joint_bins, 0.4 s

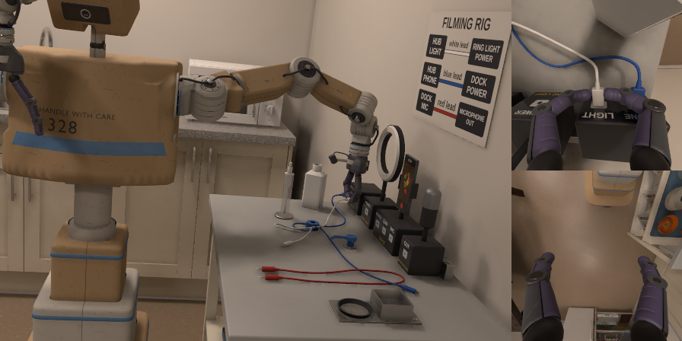R joints 148 -2 -128 75 -73 65 66, 391 -120 296, 0 0 -100, 0 100 0, 126, tips 0 -74 146, 0 74 147. L joints 58 122 -107 58 -56 44 34, -85 744 34, 9 -5 -99, -100 0 -9, 16, tips 0 17 130, 0 -16 130. Torso joints 493. Base. Camera 1444 198 533, -95 15 -26, 13 99 11

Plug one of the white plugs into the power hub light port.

128 128 128 128 128 128 128 255 128 128 128 128 128 128 110 150 164 192 126 102 107 40 128 129 128 128 128 128 128 128 128 128
